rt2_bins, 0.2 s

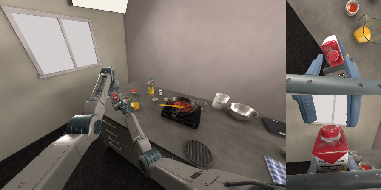R 899 -12 200, 92 39 -1, 39 -90 19, 45. L 854 -14 285, 33 -6 -94, -1 -100 6, 50. Camera 144 -29 669, 82 -27 -51, -31 -95 0

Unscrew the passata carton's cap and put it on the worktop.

0 128 128 128 128 128 128 164 130 128 124 128 128 128 137
